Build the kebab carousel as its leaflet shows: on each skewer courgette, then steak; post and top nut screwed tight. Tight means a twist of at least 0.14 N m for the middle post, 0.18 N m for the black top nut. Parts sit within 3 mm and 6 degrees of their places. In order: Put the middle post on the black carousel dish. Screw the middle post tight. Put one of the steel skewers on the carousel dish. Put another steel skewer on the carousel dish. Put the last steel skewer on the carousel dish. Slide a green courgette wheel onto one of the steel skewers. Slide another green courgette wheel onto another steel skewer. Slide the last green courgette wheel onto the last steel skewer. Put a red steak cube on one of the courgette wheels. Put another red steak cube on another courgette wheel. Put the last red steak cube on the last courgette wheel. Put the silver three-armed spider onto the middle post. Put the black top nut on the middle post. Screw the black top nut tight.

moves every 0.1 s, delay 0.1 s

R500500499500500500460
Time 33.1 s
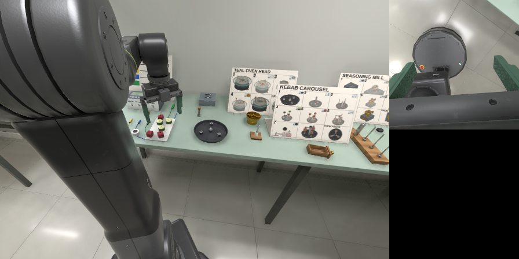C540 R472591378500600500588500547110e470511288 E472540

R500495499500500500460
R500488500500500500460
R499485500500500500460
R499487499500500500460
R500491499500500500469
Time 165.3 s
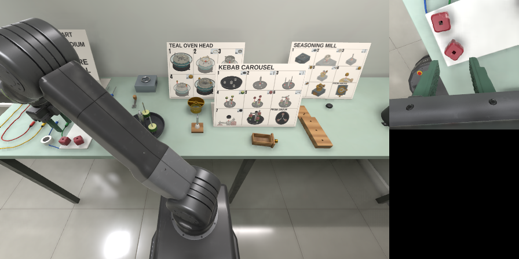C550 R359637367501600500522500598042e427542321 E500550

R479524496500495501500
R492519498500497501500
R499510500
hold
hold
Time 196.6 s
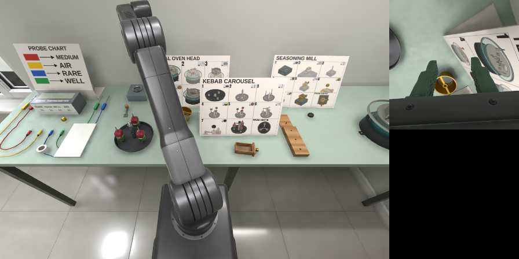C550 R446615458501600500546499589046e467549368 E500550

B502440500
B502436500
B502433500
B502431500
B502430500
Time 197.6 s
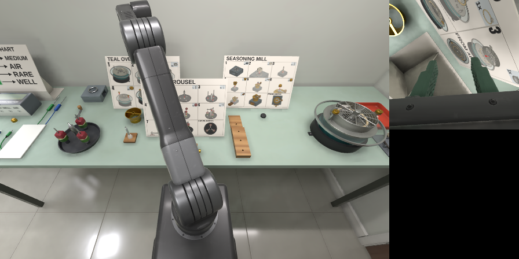C550 R445615458500600500546500589046e466549368 E500550

B502445500
B501451501
B501457500
B501464500
B501472500
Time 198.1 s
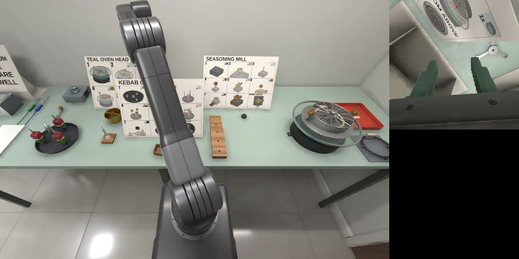C550 R445615458500600500546500589046e466549368 E500550

B500480500
B500488500
B501494500
B508491500
B518481500
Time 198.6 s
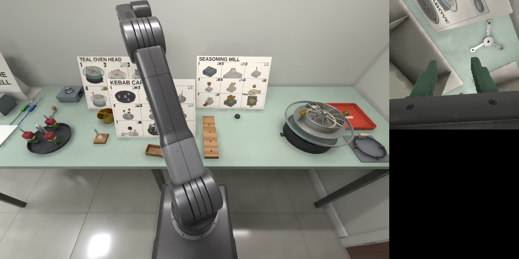C550 R446615459501600500546499589046e467549369 E500550

B528469501
B533463500
B534462500
B530467500
B521476501
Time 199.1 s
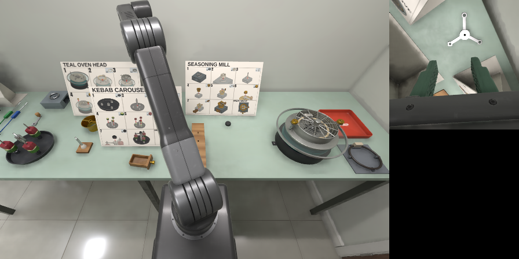C550 R445615458500600500546500589046e465549367 E500550

B510488500
hold
hold
hold
hold
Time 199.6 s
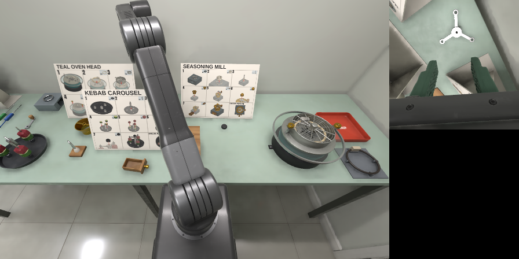C550 R446615458501600500546499589046e466549368 E500550

hold
hold
hold
R501509499
R501521499
R502534499500500501500
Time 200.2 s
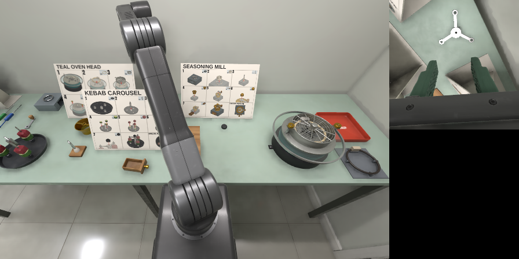C550 R446618458501600500546500589046e466549368 E500550

R502541499
R502545499
R501546499
R502545499
R502540499
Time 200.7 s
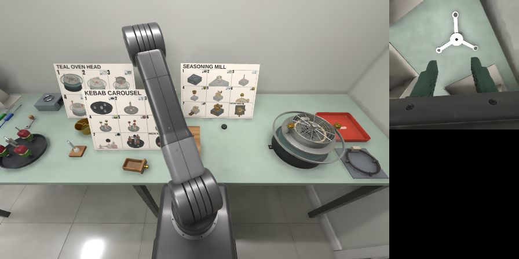C550 R446642458500600500546500589046e465555373 E500550

R501530498
R501520498
R501509499
R501502499
R501499499
